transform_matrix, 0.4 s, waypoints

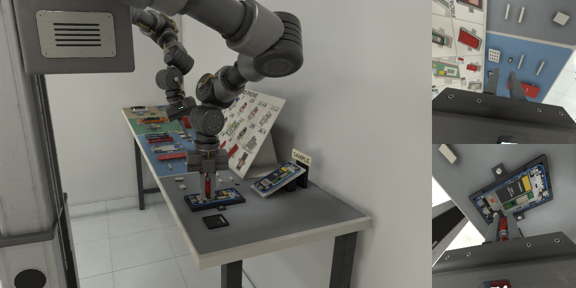R 314 18 42, 0 0 -100, 99 -16 0, 15. L 338 348 133, 35 5 -94, -94 1 -35, 22. Base. Camera 106 -773 430, 27 92 -29, 96 -28 0
right matrix: 0.158 0.987 0.003 0.314 0.987 -0.158 0.001 0.018 0.002 0.002 -1.000 0.042; gripper: 0.015
left matrix: 0.008 -0.938 0.346 0.338 -0.999 0.011 0.052 0.348 -0.053 -0.346 -0.937 0.133; gripper: 0.022
base: 0.000 0.000 0.000

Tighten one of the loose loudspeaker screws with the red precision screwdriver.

right matrix: 0.554 0.833 0.003 0.314 0.833 -0.554 0.000 0.018 0.001 0.003 -1.000 0.039; gripper: 0.000
base: 0.000 0.000 0.001
